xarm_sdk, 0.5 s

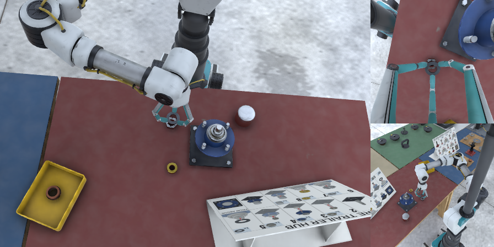R 444 1 57, 1 0 -100, 100 3 1, 35, tips 0 -23 197, 21 13 199, -21 13 198. Base. Camera 942 42 1116, -42 0 -91, -19 98 9
arm.set_servo_cartesian([443.8, 0.9, 57.0, 179.6, -0.2, 91.6])
arm.set_gripper_position(171)
arm.move_thumb(0.0, -22.8, 197.3)
arm.move_index(21.4, 12.7, 198.7)
arm.move_middle(-20.7, 12.8, 198.4)
base.move(0.0, 0.0, 0.0)

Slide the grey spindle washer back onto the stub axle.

arm.set_servo_cartesian([464.3, 59.2, 173.1, 179.8, -0.1, 91.5])
arm.set_gripper_position(98)
arm.move_thumb(0.0, 7.1, 186.4)
arm.move_index(-19.0, -10.5, 178.9)
arm.move_middle(18.3, -10.6, 179.6)
base.move(0.0, -0.1, 0.0)
